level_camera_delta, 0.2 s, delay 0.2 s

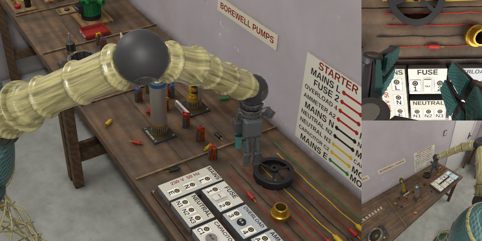R 196 1083 1301, 0 100 0, 21 0 -98, 74. Base. Camera 1248, 0 59 80, 100 1 0

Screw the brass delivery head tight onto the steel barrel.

R548522448499466500500 B500500500
